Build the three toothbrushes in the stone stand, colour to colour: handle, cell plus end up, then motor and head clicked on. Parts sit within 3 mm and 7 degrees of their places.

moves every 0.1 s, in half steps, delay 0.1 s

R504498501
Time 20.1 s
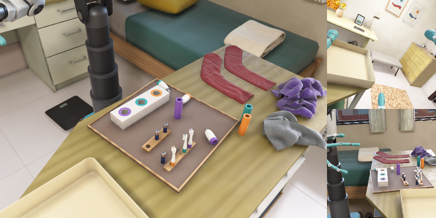C542 R384582389545507411411504455175t500404700i583548700m417548700e363608537

R504492501e502500494
R504480501e506492491
R502460501e509480488
R502442501e506466485
R504432499e502456484
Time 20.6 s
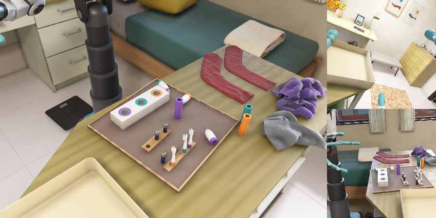C542 R384580389545507411411504455175t500404700i583548700m417548700e363607537

R504432499e504452486
R504436499e505450489
R504440501e509450490
R504448501e515452492
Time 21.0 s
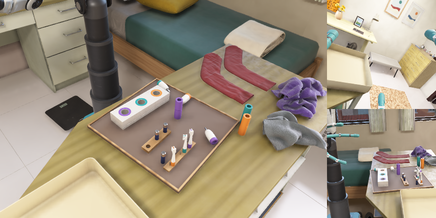C542 R384570389545507411411504455175t500404700i583548700m417548700e364600535

R502464501e517466492
hold
hold
hold
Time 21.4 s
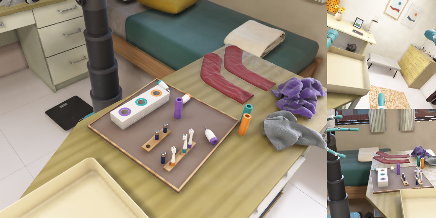C542 R384564389545507411411504455175t500404700i583548700m417548700e367594535

hold
hold
R507500498501500498500
R514510493503498495500
R526522486507496489500e510516480
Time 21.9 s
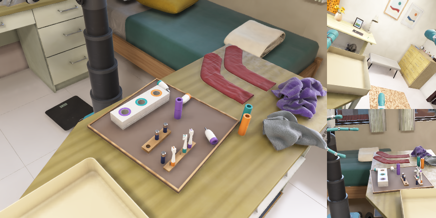C542 R384564389545507411411504455175t500404700i583548700m417548700e367594534

R541538478511492482500e517524469
R560552469515490475500e526534459
R579564459519486468500e532540451
R606574454523482463500e539544440
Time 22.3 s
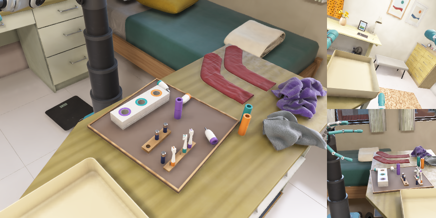C542 R390570386550507413414515452175t500404700i583548700m417548700e370597531

R634580449527476460500e548548430
R664586447530472456500e557550420
R696584449535466454500e566550410
R732578455539460455500e573550400
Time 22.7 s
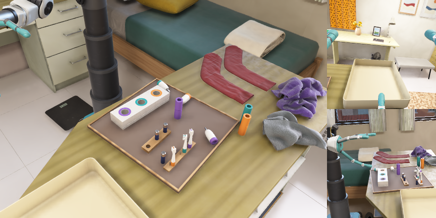C542 R411582378561506421426540446175t500404700i583548700m417548700e378604522

R764566466543452456500e582544390
R795552481544446460500e588538381
R819534499544440466500e596530375
R837516525544436475500e602522368
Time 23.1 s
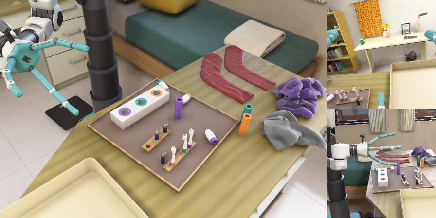C542 R452593374580504440454568443175t500404700i583548700m417548700e391611507

R846498552542430482500e607512365
R846484583541428493500e610500362
R836476612536426504500e612486361
R818474636531426515500e612472361
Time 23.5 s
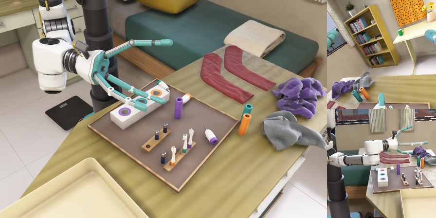C542 R506594383596505473482584449175t500404700i583548700m417548700e407614487

R792478654526428526500e611460364
R758486665519434536500e608448368
R722500666513440545500e605438373
R683516657504448553500e601428380
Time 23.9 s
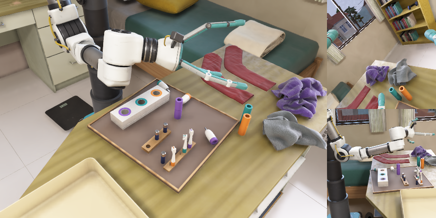C542 R552592408598518512489589456175t500404700i583548700m417548700e425609467

R647534637496458559500e595420387
R612548613489466563500e588414395
R583560585483476564500e580412404
R556566553478486565500e574410412
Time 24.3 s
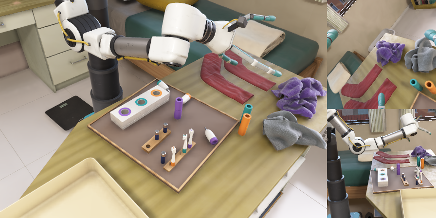C542 R575599430583546533474583451175t500404700i583548700m417548700e440598449

R534568522475494562500e565410420
R516564494472502559500e558410431
R503558474469506552500e550414439
R493550457469510547500e541420447
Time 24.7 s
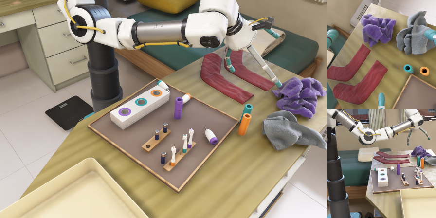C542 R579611433562573528451564440175t500404700i583548700m417548700e450584437

R488540445471512540500e535428456
R483530441474514534500e531436463
R482522443476514529500e524444471
R484514452480512521500e521454477
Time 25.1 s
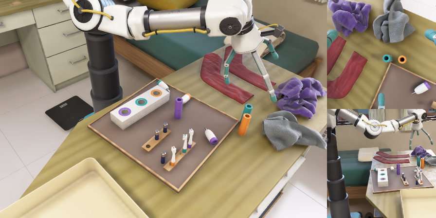C542 R577619424546588512436542436175t500404700i583548700m417548700e456573429

R488508461485510517500
R492504475489506509500
R495500488
hold
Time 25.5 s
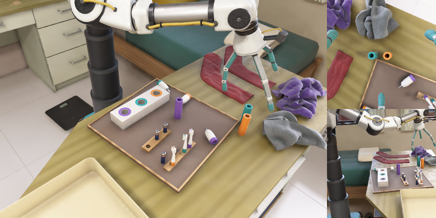C542 R574621417538592503429531436175t500404700i583548700m417548700e458567426

hold
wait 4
R498496506
hold
R498496506
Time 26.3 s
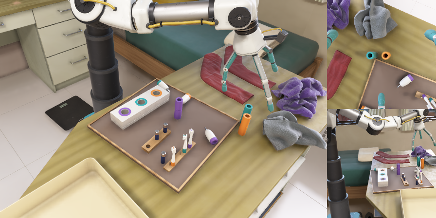C542 R574621417538593502429530436175t500404700i583548700m417548700e458567426

hold
hold
R503514505498504501500t500503500i498499500m502499500
R504534507495510503500t500508500i493496500m507496500
R505566512489516503500t500512500i490494500m510494500
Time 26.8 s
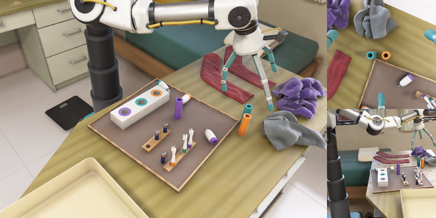C542 R574622417537593502429530437175t500406700i582547700m418547700e458567426

R505590512487520503500t500511500i490494500m510495500e504516518
R505598512485522502500t500511500i490495500m509495500e504512516
R503590511487520501500t500511500i490495500m509495500e508502508
R502570509489514501500t500511500i491495500m509494500e508498508
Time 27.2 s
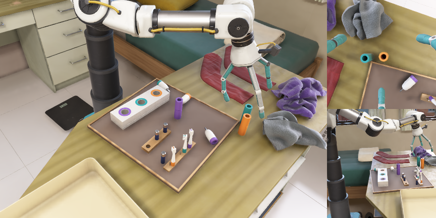C542 R575635418535593492422525443144t500422700i568539700m432540700e459569429

R500548506494508500500t500511500i491494500m509494500
R499528504t500511500i491494500m509494500
R499512502498502499500t500511500i490494500m510495500
Rt500511500i490495500m510495500
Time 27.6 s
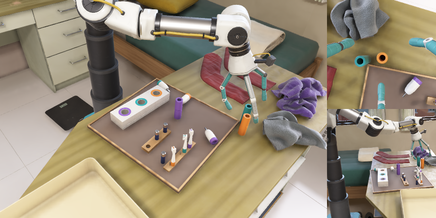C542 R575643418535593487419523446115t500437700i556532700m444532700e460569430

Rt500511500i490494500m510495500
R499498504t500512500i490494500m510494500
Rt500512500i490494500m510494500
Rt500512500i490494500m510494500
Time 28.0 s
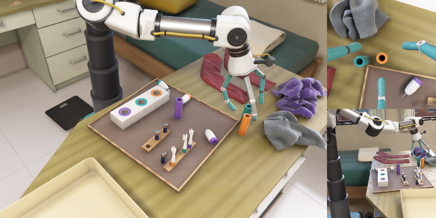C542 R575643418535593486419522446085t500452700i543524700m457525700e460570430

Rt500512500i490494500m510494500
R499516502t500512500i489494500m511494500
R499542504t500513500i489494500m511494500
R499560504t500513500i489494500m511494500
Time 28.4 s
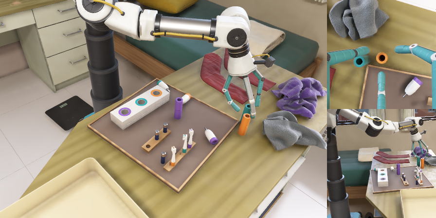C542 R575644418535593486419522446054t500469700i529517700m470518700e460570430

R499562504t500513500i489494500m511493500
R499546502t500506500i489494500m511493500
R499526502t500505500i495497500m505497500
Rt500502499
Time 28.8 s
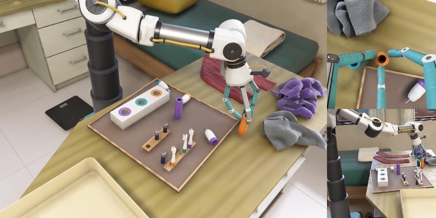C542 R575653418535593487419522446025t500482700i517510700m483509700e461571433

Rt500509497i491495496m507497497
Rt500514495i483491493m515491494
Rt500517494i478488491m520488492
hold
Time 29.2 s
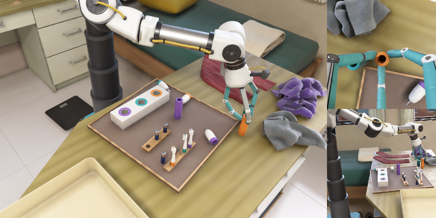C542 R575654418535593486419523446022t500484699i516509699m485509699e461572433

R497488503
R492470506
R473450515501498502500
R444434530501498504500t500510497i486490494m513492495
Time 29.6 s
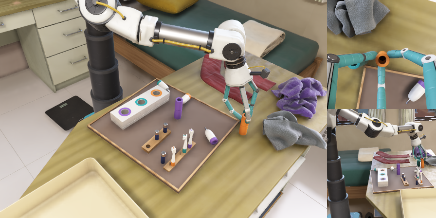C542 R574652418535593486419522446021t500485698i515510699m485509699e460572433

R413436547502496507500e427526455
R391444558502496509500t500512496i484489493m516491494
R379456563504496509500t500514496i481489493m518490494
R375462565504496509500t500516495i479488491m520489492
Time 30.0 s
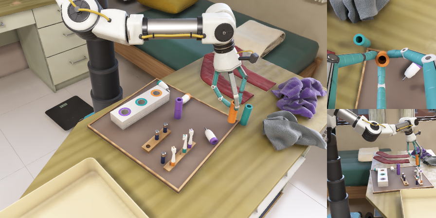C542 R562643424532594488419521445021t500485698i516509699m485509699e450575426

R372470567504496509500t500515495
R370474568503496511500m520488492
R370478568503496511500e419522478
R370482568503496511500e422522483
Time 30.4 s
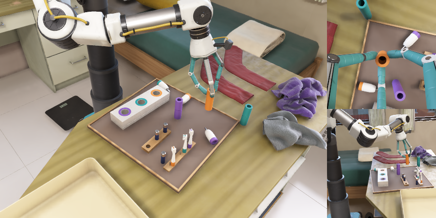C542 R542639434529595490420518443021t500485698i515510699m485509699e437579420

R372486567503496511500e423520487
R372488567504496509500e423516487
R372492567504496509500e424514490
R372496567504496509500e424514492
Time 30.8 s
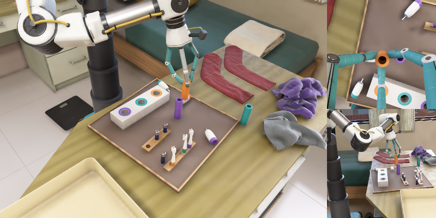C542 R522637445524597492420515442021t500485698i515510699m485509699e424582418

R379500563503498511500
R394506556504498509500
R418512544502498507500
R446518531t500512496i483488493m517491493
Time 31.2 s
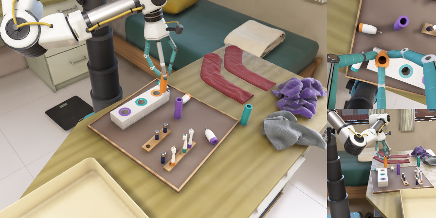C542 R503637454520598494420513441021t500485698i515510699m485509699e413584417

R470518519501498504500t500510498i486490495m514493495
hold
Rt500510497m514492495
hold
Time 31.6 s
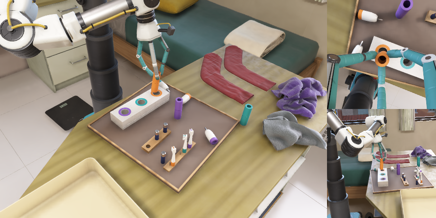C542 R498640457519598495421512440022t500485699i516509699m485509699e409585417

hold
hold
R499502502
R497506503
R497510503
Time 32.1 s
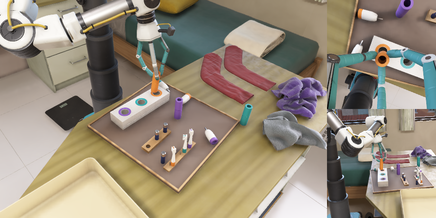C542 R498640457518598495421511440022t500485699i516509699m485509699e409585418

R497512503
R499514502
R499518502i484492494m513491495
R501524502501500498500
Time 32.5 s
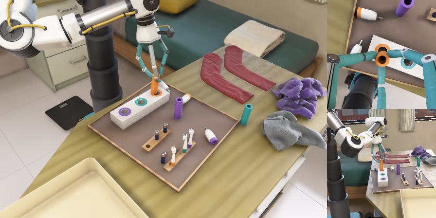C542 R498642457518598495421511440022t500485699i516509699m485509699e408586418

R499534504t500511497i483492494m514491495
R497538503t500514495i481491493m516491494
R497540503t500515495i477490492m516490495
R495538505t500517495i477490492m516489495
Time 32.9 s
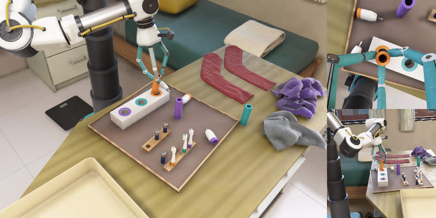C542 R498644456520598495421513440021t500484699i518507699m488508697e407586418

R494536507
Rt500516495m513491496
hold
hold
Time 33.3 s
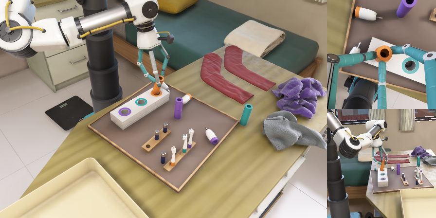C542 R499647456520598495421513440020t500485698i524507700m493506695e406587419

hold
R494488509
R494462509
R494458507
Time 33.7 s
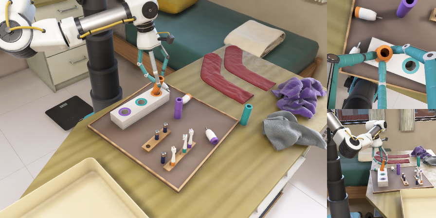C542 R498647456520598495421513440020t500485698i523507700m493506695e406587419

Ri474487490m513491494
Ri478483491m517492493
hold
Ri479482491m517493493
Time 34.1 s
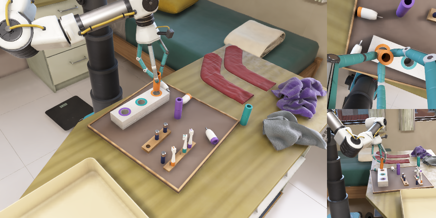C542 R498642457519598495421512440019t500486698i520511700m491505697e407585418

hold
R501498504498500499500
R498500508488500497500i475486491
R496504514477500494500
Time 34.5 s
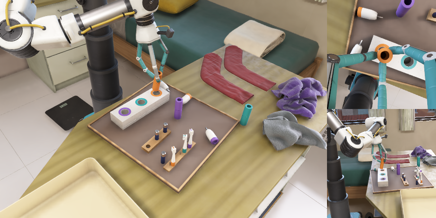C542 R498642457519598495421512440019t500486698i523507700m493507696e407585417

R495508517469500492500e517504507
R495510517465500491500e525496500
R496510514473500493500e525488492
R498510508e518484486
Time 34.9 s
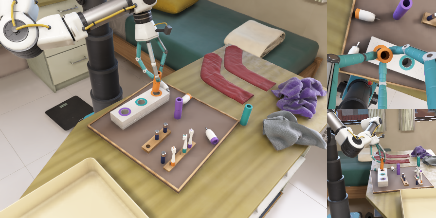C542 R497643458522596482421507439019t500486698i523508700m493507696e410586418

R499512504e510482484
R499518502e504484485
R499524502
R499530502t500514496i474487491m513490494
